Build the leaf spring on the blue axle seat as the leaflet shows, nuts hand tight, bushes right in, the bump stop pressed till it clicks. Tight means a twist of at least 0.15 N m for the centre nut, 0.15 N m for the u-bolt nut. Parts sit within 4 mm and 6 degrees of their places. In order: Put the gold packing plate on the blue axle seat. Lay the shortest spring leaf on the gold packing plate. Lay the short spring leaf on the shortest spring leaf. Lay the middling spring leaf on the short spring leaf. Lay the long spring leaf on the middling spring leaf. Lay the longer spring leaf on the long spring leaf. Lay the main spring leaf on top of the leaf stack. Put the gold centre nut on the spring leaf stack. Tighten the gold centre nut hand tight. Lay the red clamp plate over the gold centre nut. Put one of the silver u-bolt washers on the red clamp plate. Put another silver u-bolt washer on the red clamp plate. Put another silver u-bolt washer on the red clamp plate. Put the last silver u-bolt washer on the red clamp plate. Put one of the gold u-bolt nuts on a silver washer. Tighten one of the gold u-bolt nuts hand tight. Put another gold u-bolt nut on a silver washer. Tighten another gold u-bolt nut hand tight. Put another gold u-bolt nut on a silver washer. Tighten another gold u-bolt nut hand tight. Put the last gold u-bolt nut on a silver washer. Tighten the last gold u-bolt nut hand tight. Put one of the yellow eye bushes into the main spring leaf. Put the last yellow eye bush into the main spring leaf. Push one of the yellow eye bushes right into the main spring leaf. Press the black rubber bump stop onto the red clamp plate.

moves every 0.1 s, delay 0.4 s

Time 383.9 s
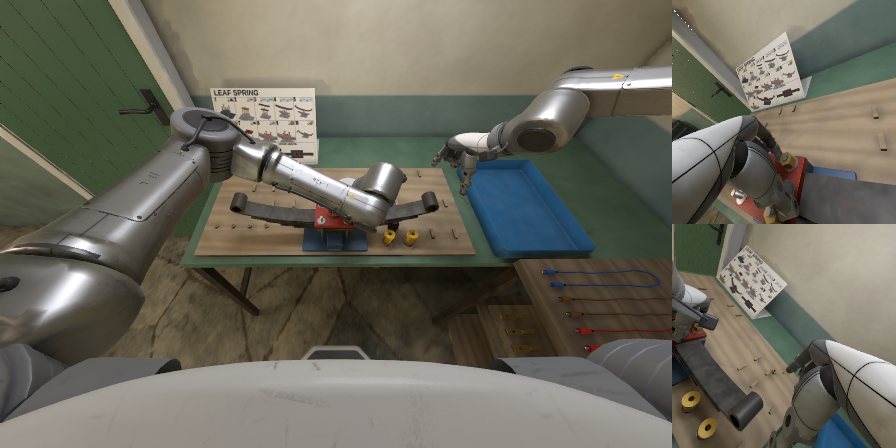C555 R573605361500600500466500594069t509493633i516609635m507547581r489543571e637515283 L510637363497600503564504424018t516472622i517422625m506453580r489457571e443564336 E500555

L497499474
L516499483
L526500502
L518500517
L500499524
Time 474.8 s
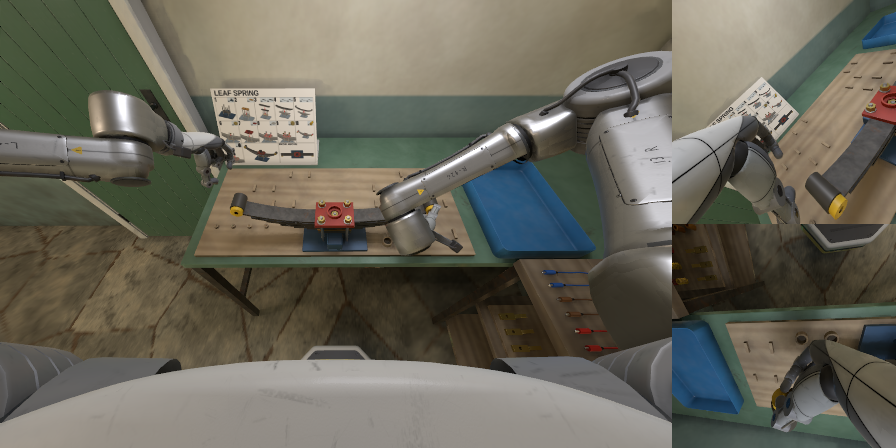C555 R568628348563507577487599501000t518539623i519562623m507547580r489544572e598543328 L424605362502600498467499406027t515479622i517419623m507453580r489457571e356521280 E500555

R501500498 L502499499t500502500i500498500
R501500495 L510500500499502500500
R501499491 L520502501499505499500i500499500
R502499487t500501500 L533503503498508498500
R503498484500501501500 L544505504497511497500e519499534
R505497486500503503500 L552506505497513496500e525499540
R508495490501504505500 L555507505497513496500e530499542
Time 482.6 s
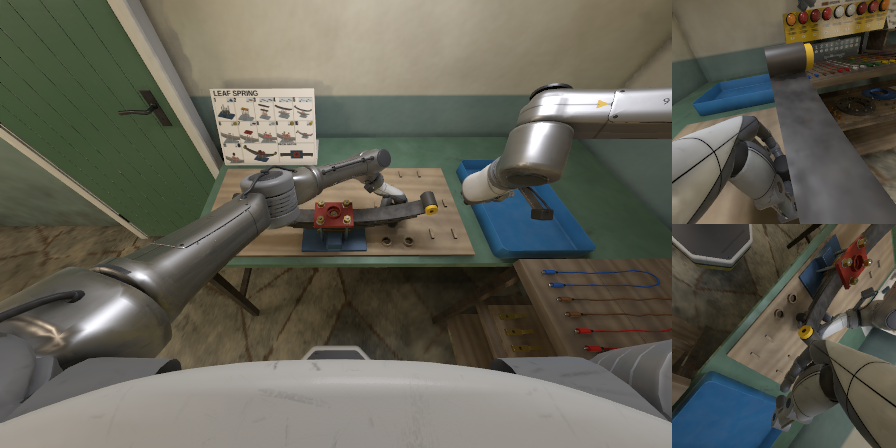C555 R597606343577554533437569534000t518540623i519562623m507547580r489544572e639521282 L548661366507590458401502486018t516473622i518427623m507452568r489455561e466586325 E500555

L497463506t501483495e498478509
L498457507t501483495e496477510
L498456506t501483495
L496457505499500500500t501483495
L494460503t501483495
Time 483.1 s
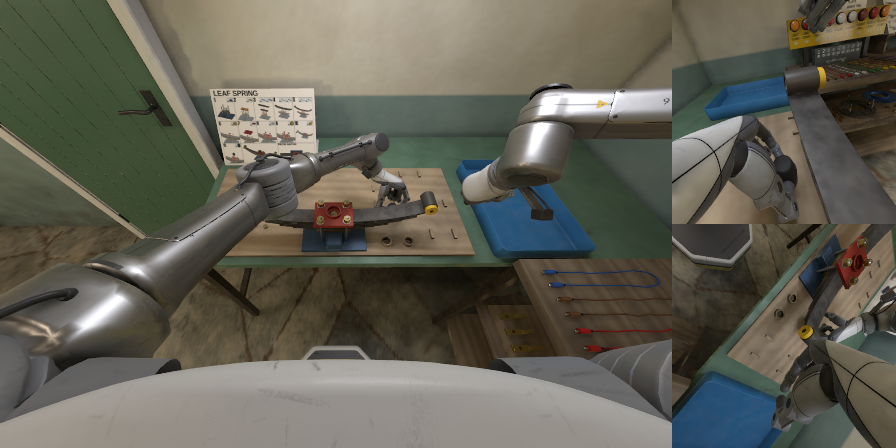C555 R597606343577554533437570534000t518540623i519562623m507547580r489544572e639521283 L547650372507590458401501486018t516473622i518427623m507451567r489453560e464578328 E500555

L490465501t501483495
L486470499t501483495
L483478496t501483495
L480489493t501483495i503517493e477494504
L477496490t501483495
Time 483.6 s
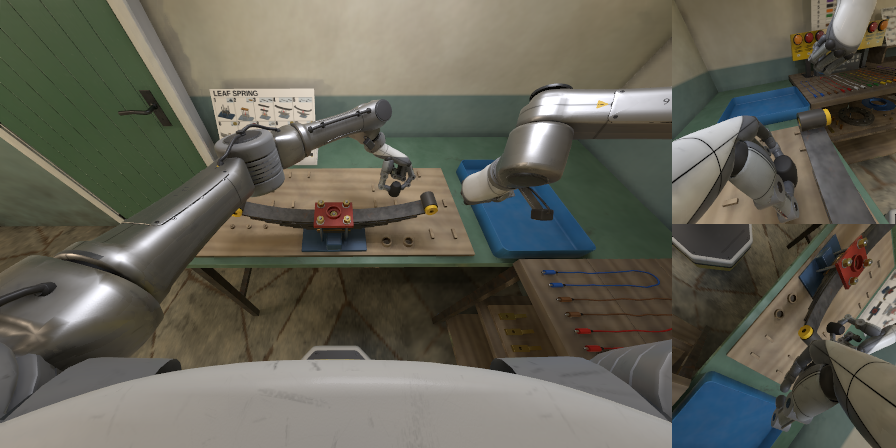C555 R597606343577554533436569534000t518540623i519562623m507547580r489544572e639521282 L545629375507590457401501486018t516473622i518427623m507451567r489453560e456568333 E500555

L476497490499501500500t501483495
L475498489t501483495
L473500488499500500500t501483495
L470501486t501483495
L468501486499500500500t501483496
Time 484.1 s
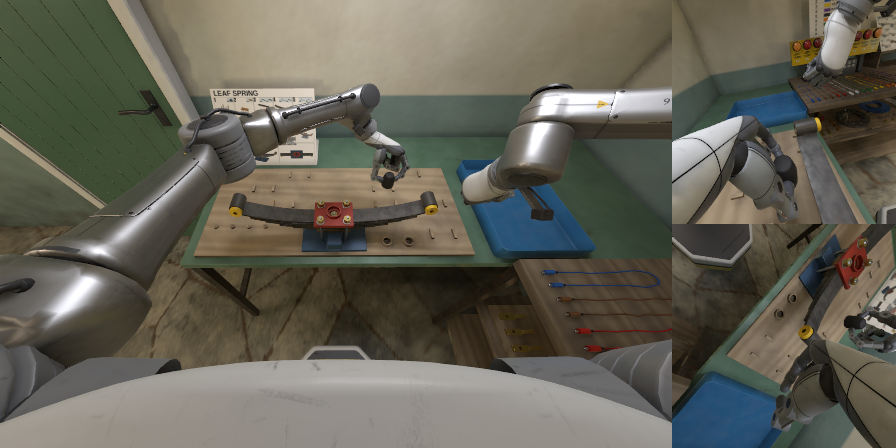C555 R597606343577554533436569534000t518540623i519562623m507547580r489544572e640521282 L536622373507590457401501486018t516473622i518427623m507451567r489453560e441565335 E500555

L466501485t501483496e467501495
L464501484498500500500t501483495e467500494
L462502483t501483495e466501492
L461503483t501483495e464501489
L462504483t501483495
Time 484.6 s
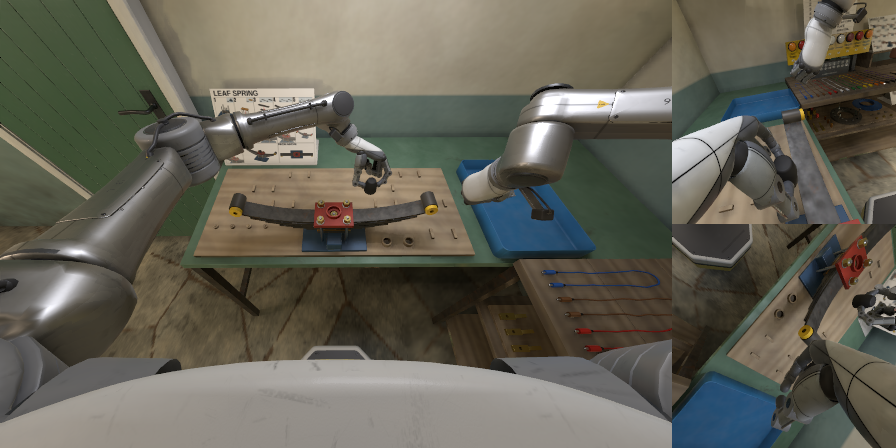C555 R597606343577554533436569534000t518540623i519562623m507547580r489544572e640521282 L521622367507590457401501486018t516473622i518427623m507451567r489453560e422566333 E500555

L465505484499501500500t501483495
L472509488t501483495
L484513493t501483495
L493513497t501483496
L499506498499500500500t501483496
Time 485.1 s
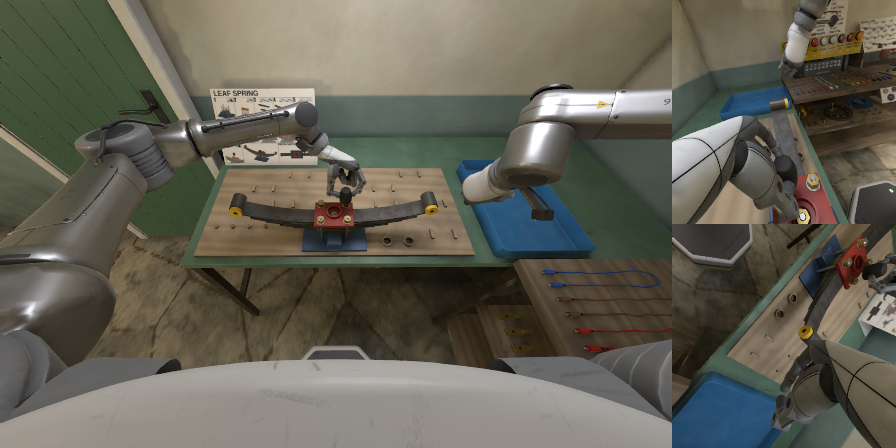C555 R597606343577554533436569534000t518540623i519562623m507547580r489544572e640521282 L503624358507589456401501486018t516473622i518427623m507451567r489453560e403566327 E500555

Lt501483495
L499499499t501483495
Lt501483495
Lt501483495
Lt501483495
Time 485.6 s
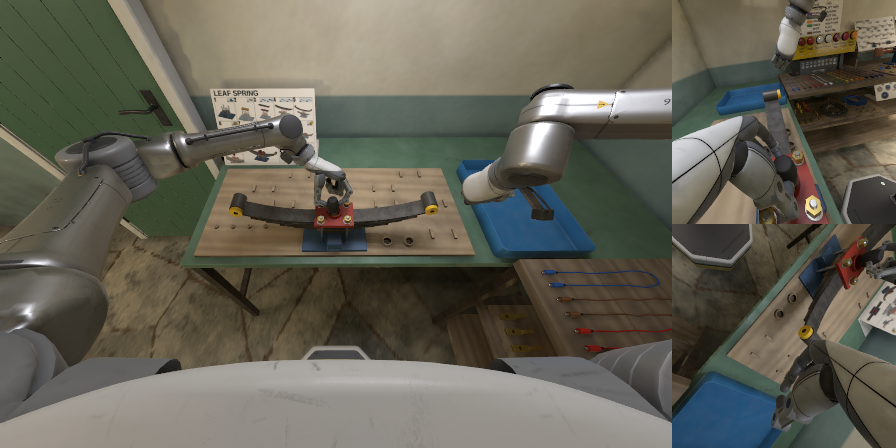C555 R597606343577554533436569534000t518540623i519562623m507547580r489544572e640521282 L497629356507589455401501487018t516473622i518427623m507451567r489453560e400569325 E500555

Lt501483495
Lt501483495
Lt501483496
Lt501483496
Lt501483495
Lt501483495
Lt501483495
L500500500t501483495
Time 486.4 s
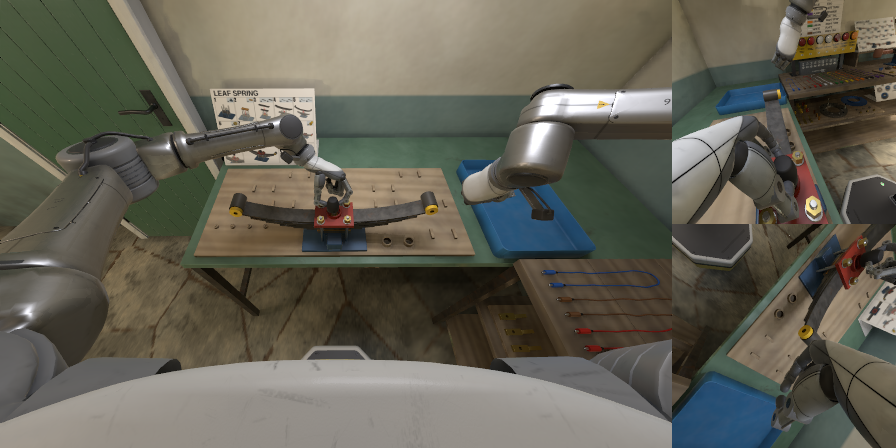C555 R597606343577554533437569534000t518540623i519562623m507547580r489544572e640521282 L497629356507589454401501487018t516473622i518427623m507451567r489453560e400569325 E500555

Lt501483495
L499499499t501483495
Lt501483496
L499499498t501483496
L501502499t501483495
L502505500t501483495
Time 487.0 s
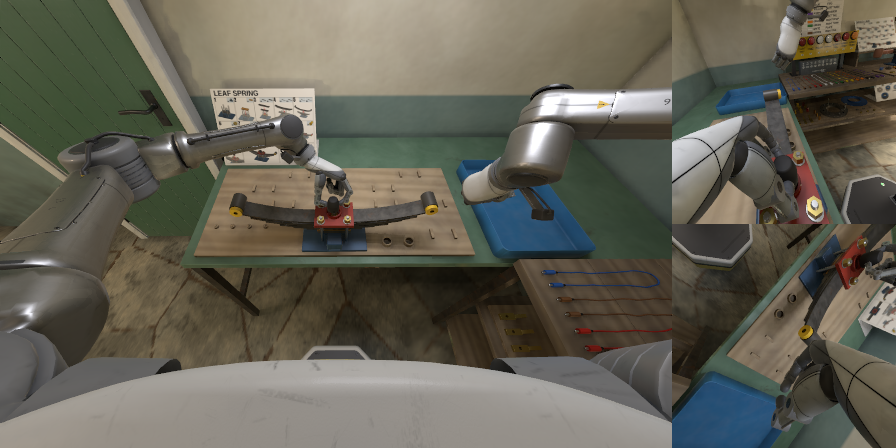C555 R597606343577554533437569534000t518540623i519562623m507547580r489544572e640521282 L497629356507589454401501487018t516473622i518427623m507451567r489453560e400570325 E500555

L501508500t501483495
L500510499t501483495
L499510498t501483495
L499508498t501483495
L499507499t501483496e504503501
L499506499t502483496e504503501
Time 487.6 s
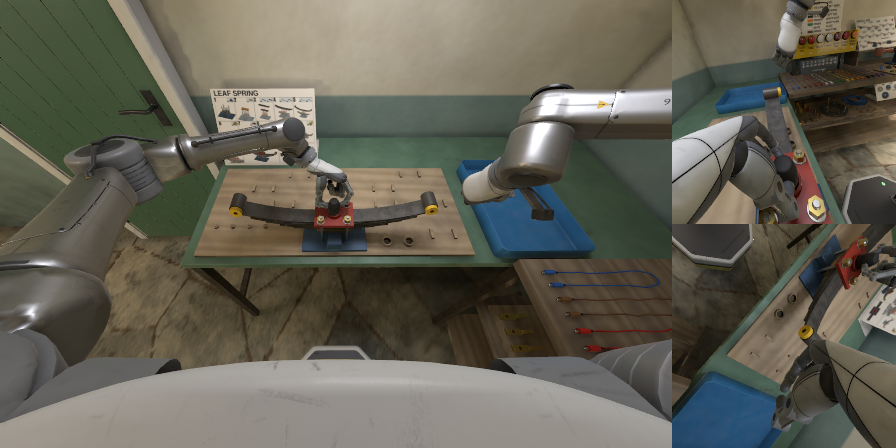C555 R597606343577554533436569534000t518540623i519562623m507547580r489544572e640521282 L498633357507589454401501487018t516473622i518427623m507451567r489453560e401572325 E500555

L499505499t502483496e503504500
L499505499t502483496e502503500
Lt502483496
Lt502483496
Lt502483496
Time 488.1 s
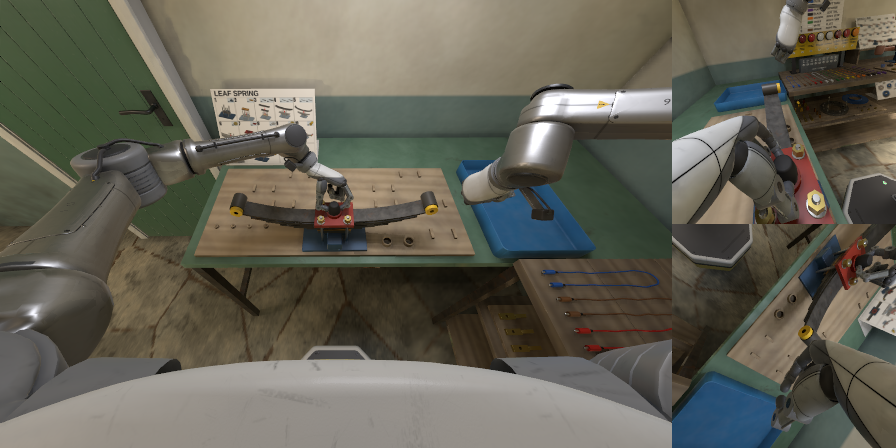C555 R597606343577554533437569534000t518540623i519562623m507547580r489544572e640522283 L498635357507589455401501487018t516473621i519427623m507451567r489453560e402573326 E500555

Lt502483496
Lt502483496
Lt502483496
Lt502483496
L499502499t502482497
L499501499t502487498i501512496
L499501499t500496499i500504499
Lt500500499i501500500
Lt500501500i500499500
hold
Lt500501500i500499500
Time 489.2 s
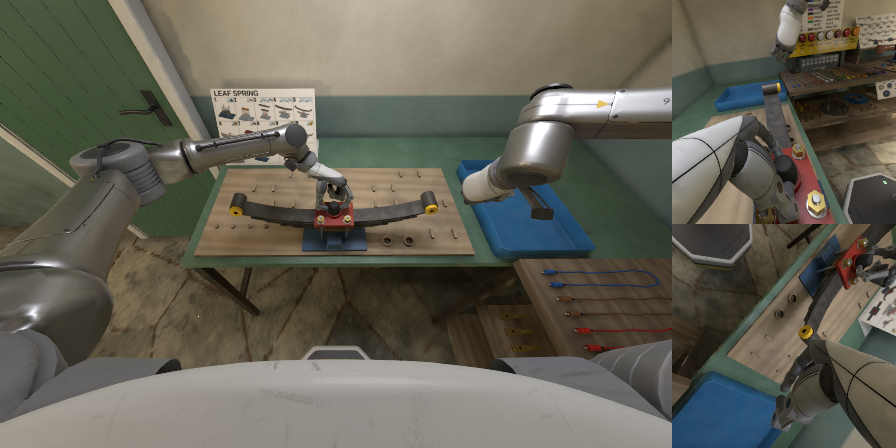C555 R597606343577554533437569534000t518540623i519562623m507547580r489544572e640521283 L498635357507589455401501486018t516474621i518427622m507451567r489453560e402572326 E500555

Lt500503500i500498500
Lt499506500i499493500m500501504r500501503
Lt499505501i498493500m500501506r500503506
Lt499502501m500500506r500503507
L499498499i499499501m500500507r500502507
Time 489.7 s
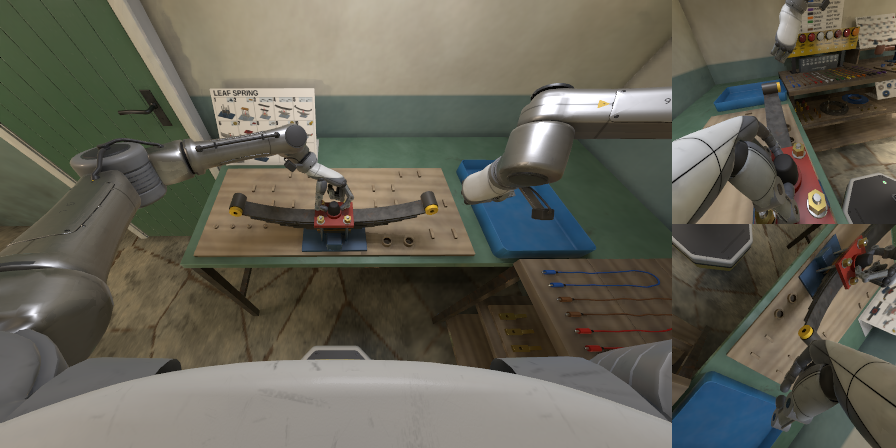C555 R597606343577554533436569534000t518540623i519562623m507547580r489544572e640521282 L498636356507589454401501487022t515476621i519425623m507451567r489453560e402573325 E500555

L499492499m500500506
L499484499t500501502i500498502m500501505r500500503
L499476499t499505505i500495505
L497470499i500494505r500500501
L488467500500497500500
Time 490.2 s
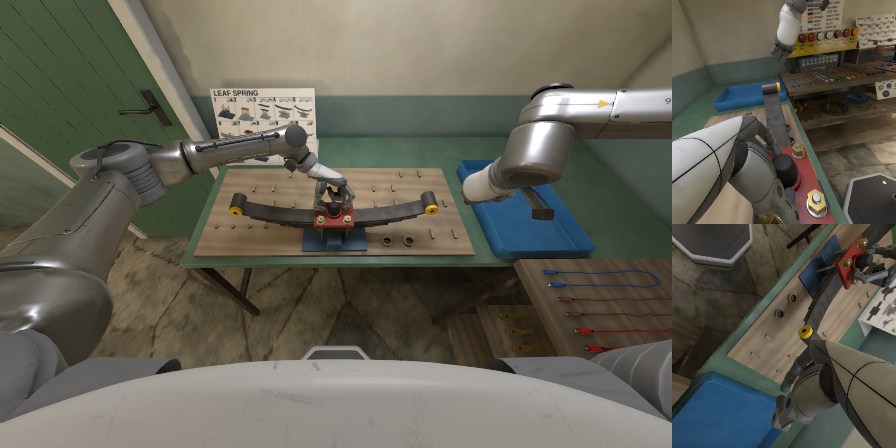C555 R597606343577554533437569534000t518540623i519562623m507547580r489544572e640521282 L498635356507589454401501487029t515481622i517418623m507453576r489457569e402572326 E500555

L476468501500494500500t500502501e476479492
L462471501500491499500e466479485
L452475502500489499500e460482478
L447477503499488500500t500501501e461485475
L448478503499488500500e463484473
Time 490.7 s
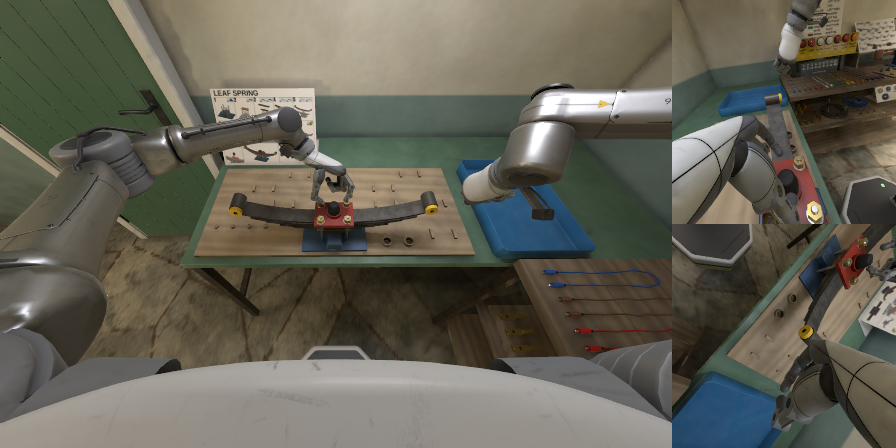C555 R597606343577554533436569534000t518540623i519562623m507547580r489544572e640521282 L494622357508589455401501484037t513485627i517412629m507453580r489457571e394563324 E500555

L448477504499488500500e466483472
L449478503500488500500e468481471
Re500501501 L452479503500488500500
L457481502499489500500
L467483502499492500500
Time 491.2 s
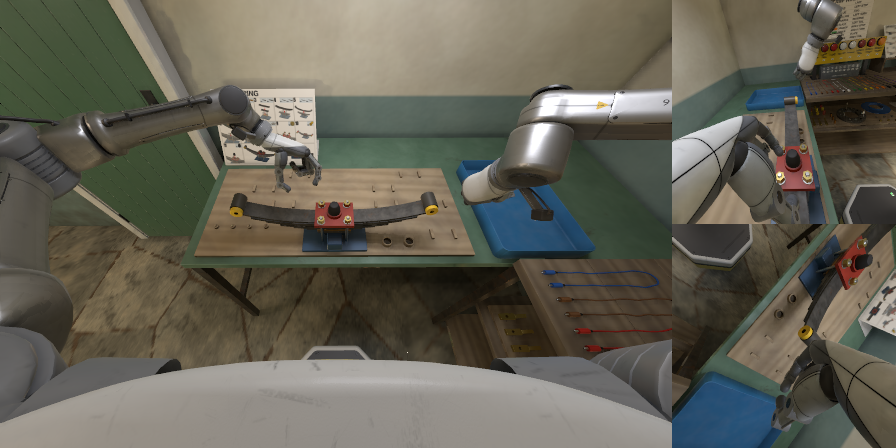C555 R597606343577554533437570534000t518540623i519562623m507547580r489544572e640521282 L470609359518589458407501464038t513487628i517412629m507453580r489457571e374554310 E500555

L477491501499495500500
L488494501
hold
L500499499500500501500
hold
